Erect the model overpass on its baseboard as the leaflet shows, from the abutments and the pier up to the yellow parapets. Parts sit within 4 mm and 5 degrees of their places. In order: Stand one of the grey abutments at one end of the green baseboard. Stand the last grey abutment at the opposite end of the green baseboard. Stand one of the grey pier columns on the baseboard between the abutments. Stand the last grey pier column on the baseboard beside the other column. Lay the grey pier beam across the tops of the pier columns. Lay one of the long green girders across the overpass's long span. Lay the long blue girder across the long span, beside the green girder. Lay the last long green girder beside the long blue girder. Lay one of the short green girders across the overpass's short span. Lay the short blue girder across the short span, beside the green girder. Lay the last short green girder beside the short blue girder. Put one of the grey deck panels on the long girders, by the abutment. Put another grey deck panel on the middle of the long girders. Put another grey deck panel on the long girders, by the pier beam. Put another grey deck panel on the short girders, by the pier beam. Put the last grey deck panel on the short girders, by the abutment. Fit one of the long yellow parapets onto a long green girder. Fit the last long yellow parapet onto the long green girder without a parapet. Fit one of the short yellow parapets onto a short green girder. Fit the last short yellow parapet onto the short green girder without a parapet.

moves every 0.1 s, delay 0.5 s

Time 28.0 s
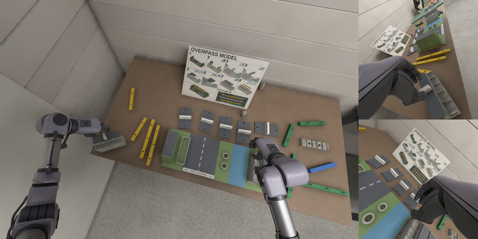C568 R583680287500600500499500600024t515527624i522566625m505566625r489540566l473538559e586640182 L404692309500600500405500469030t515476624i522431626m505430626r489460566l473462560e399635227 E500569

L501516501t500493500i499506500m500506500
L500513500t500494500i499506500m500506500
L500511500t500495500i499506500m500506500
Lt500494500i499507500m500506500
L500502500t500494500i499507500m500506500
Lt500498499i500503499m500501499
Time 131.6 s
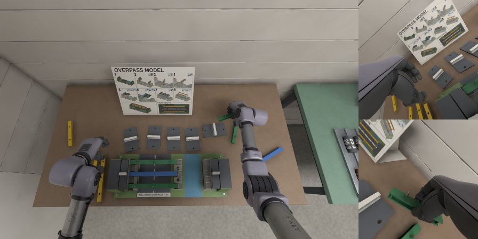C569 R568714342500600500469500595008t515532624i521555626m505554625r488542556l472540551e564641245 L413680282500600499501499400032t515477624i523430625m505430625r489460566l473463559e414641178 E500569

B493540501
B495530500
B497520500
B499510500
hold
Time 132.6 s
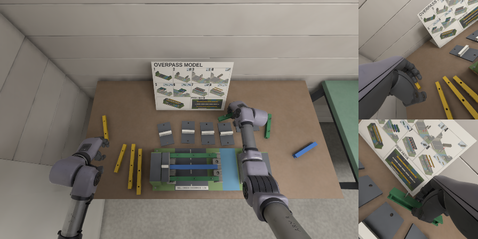C569 R575717341501600500471500596008t515532624i521555626m505554625r488542556l472540551e566644243 L418683284500600499499499400032t515477624i523430625m505430625r489460566l473463559e414643179 E500569

R499496489500501500500
R498491476501502501500
R497487461501503502500
R497483454501504502500
R496482451502505502500
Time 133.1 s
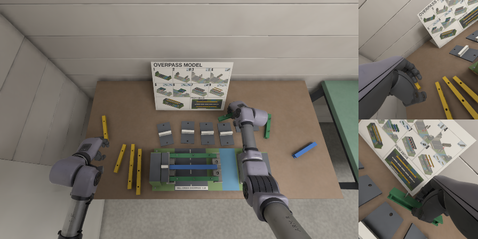C569 R575717341500600500471500596008t515532624i521555626m505554625r488542556l472540551e565644243 L418683284500600499499499400032t515477624i523430625m505430625r489460566l473463559e414644179 E500569

R496482450502505503500t503519494i499485494r500501499
R496481449501505503500
R496481450501505503500
R496482451501504502500
R496482450501504502500
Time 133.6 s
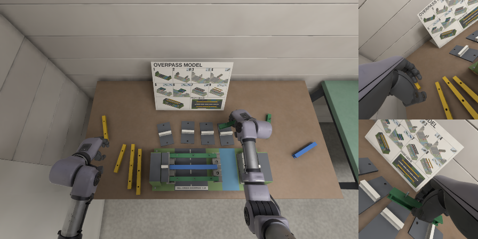C569 R573710324499600503476497597008t515532624i521555626m505554625r488542556l472540551e566651224 L418683284501600499499499400032t515477624i523430625m505430625r489460566l473463559e414644179 E500569

R496481449502505502500
R496482450502505503500m500491496
R496482450502504503500
R496483448501504502500
R496489449501505502500
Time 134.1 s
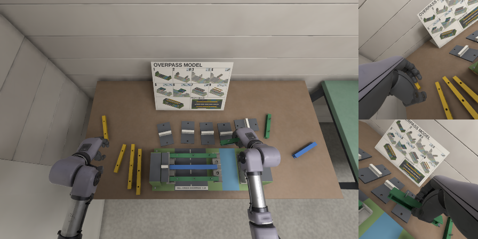C569 R571700297496600506485493599008t515532624i521555626m505554625r488543555l472540551e568652194 L418683284501600499499499400032t515477624i523430625m505430625r489460566l473463559e414643179 E500569

R496497450502505502500
R497514461502504502500m500494497
R498528474502504502500
R498529488
R499522495501502501500
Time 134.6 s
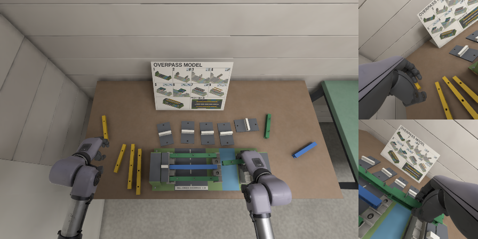C569 R568690270493599511494489599007t515532624i521555626m505553625r488543555l472540551e567642164 L418683284501600499499499400032t515477624i523430625m505430625r489460566l473463559e414643179 E500569

R500511500
hold
hold
R500500500
hold
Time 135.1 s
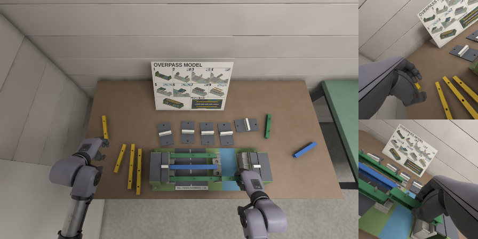C569 R567699255491599514501486599007t515532624i521555626m505553625r488543555l472540551e562631148 L418683284500600499499499400032t515477624i523430625m505430625r489460566l473463559e414644179 E500569

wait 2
R500503500498500498500i499484493
R500506500496500496500
R499508500497500497500
R500508501
R501508500
R501507500
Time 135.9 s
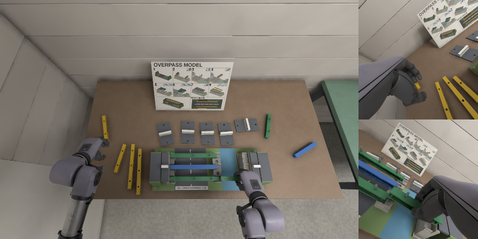C569 R567701255491598515502486599007t515532624i521555626m505553625r488543555l472540551e561632148 L418683284500600499499499400032t515477624i523430625m505430625r489460566l473463559e414644179 E500569

R501507500
R501507500
R501508500
R501507500
R500504500
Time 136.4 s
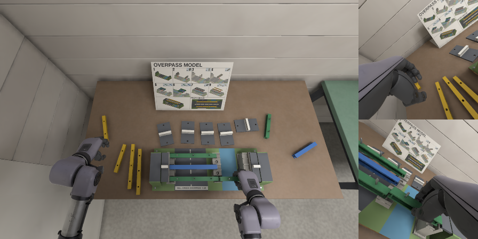C569 R567705255494599511501489599007t515531624i521555626m505552624r488543555l472540551e558634150 L418683284500600499499499400032t515477624i523430625m505430625r489460566l473463559e414644179 E500569

Rm500495498
hold
hold
R500501500
hold
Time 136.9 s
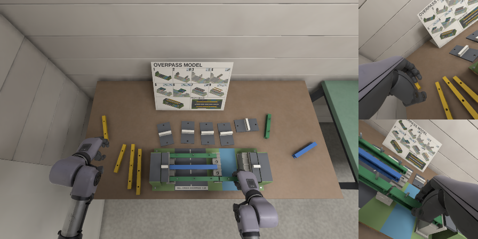C569 R568710255494599511501489599007t515531624i521555625m505552624r488543555l472540551e559635151 L418683284500600499499499400032t515477624i523430625m505430625r489460566l473463559e414644179 E500569

hold
Rt501510497i499492497m500498499
R500502500t500499500i500499500m500499500
Ri500501500m500501500
R500503500
R500502500t501500500i500501500m500502501
R500501499t500499500i500501500m500503501
Rt500495500i501506500m500508501
R500499500t500491500i501511499m500517501r500498505l500499504
R500489500t500487500i501514499m500522501r500499505l501498505
R501477501500499500500i501513500m500520501r500499505l501498507
R508465504499496499500t500496500m500508500r500499505
R517458509498493499500i500503500m500500501r500499505l500500503
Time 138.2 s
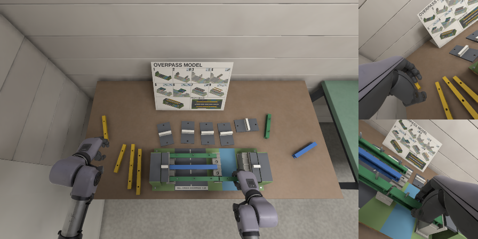C569 R568710255494599511501489599010t515529624i521557626m505553624r488543555l472540551e559635152 L418683284500600499499499400032t515477624i523430625m505430625r489460566l473463559e414644179 E500569

R531467517498492499500t500503500r500499504
R543483523498491499500l500500501
R549495527498491499500t500503500m500499500r500499501
R550501527498491499500
R550504526498491498500
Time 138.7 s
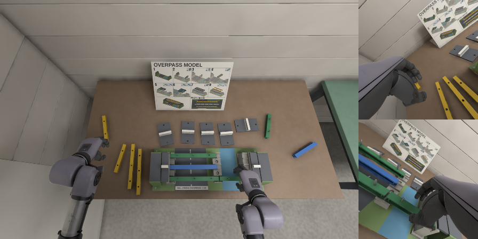C569 R569701255494599511499489599043t515516624i523573625m505577625r488542561l473537558e563633150 L418683284500600499499499400032t515477624i523430625m505430625r489460566l473463559e414644179 E500569

R550504526499491498500
R551504527499491498500
R550504527499492498500
R550505527498492498500
R549505525498492498500
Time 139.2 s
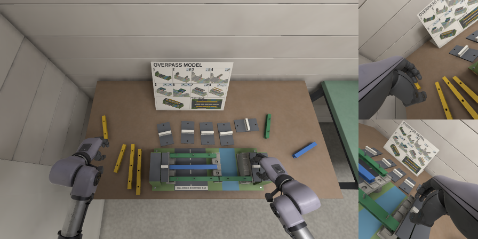C569 R590693267494600505483494598038t515520624i523573625m505574626r489540566l473538559e609621164 L418683284501600499499499400032t515477624i523430625m505430625r489460566l473463559e414643179 E500569

R550506526499491498500
R547508525499491498500
R534513519499493498500
R522516512499495498500
R510512505499497499500
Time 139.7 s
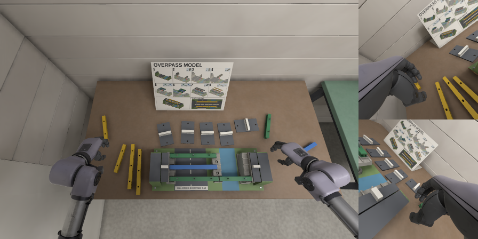C569 R615695279497600503468497595038t515520624i523573625m505574626r489540566l473538559e629609185 L418683284500600499499499400032t515477624i523430625m505430625r489460566l473463559e414644179 E500569

hold
hold
hold
B500499500
B500491500
